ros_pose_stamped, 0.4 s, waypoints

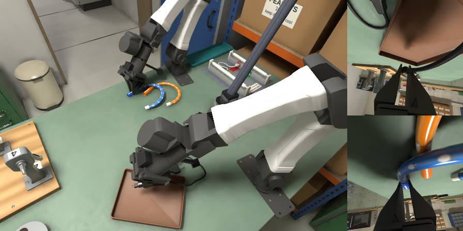R 298 -241 14, 57 20 -79, -34 94 0, 15. L 395 175 64, 64 -16 -75, 23 97 0, 15. Camera 454 415 629, -31 -58 -76, -90 43 4
right_pose: {position: {x: 0.2979, y: -0.2407, z: 0.0135}, orientation: {x: -0.165, y: 0.933, z: 0.053, w: 0.316}}
right_gripper: {position: 0.0148}
left_pose: {position: {x: 0.3953, y: 0.1754, z: 0.0636}, orientation: {x: 0.109, y: 0.929, z: -0.044, w: 0.350}}
left_gripper: {position: 0.0147}

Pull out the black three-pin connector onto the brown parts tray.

right_pose: {position: {x: 0.2993, y: -0.2415, z: 0.0137}, orientation: {x: -0.163, y: 0.932, z: 0.051, w: 0.319}}
right_gripper: {position: 0.0358}
left_pose: {position: {x: 0.3952, y: 0.1753, z: 0.0636}, orientation: {x: 0.109, y: 0.929, z: -0.044, w: 0.350}}
left_gripper: {position: 0.0101}
